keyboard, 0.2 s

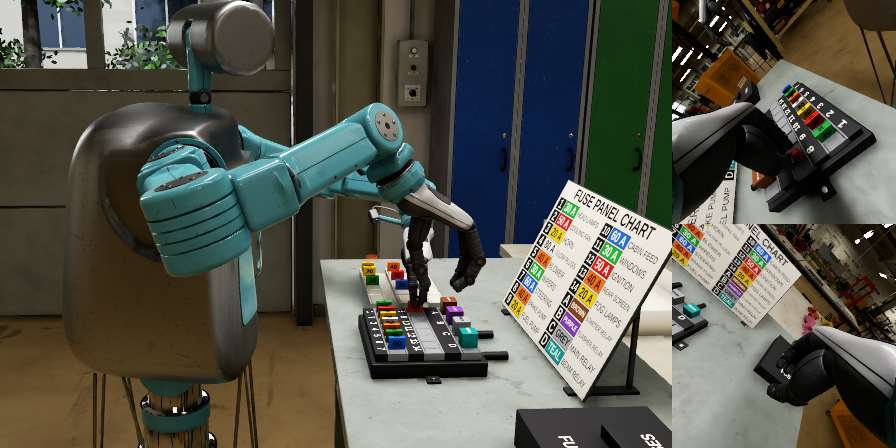R 144 313 967, 0 100 0, 100 0 7, 27, tips 15 26 124, 21 68 126, 4 68 125. L 156 485 1387, 1 100 -8, -6 9 99, 10, tips 14 -35 124, 19 -60 125, 4 -60 125. Base. Camera 559, 0 24 97, 100 -1 0

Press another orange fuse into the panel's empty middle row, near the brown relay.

L> a2 r14 w9 x1 thumb 0 2 0 middle 0 1 0
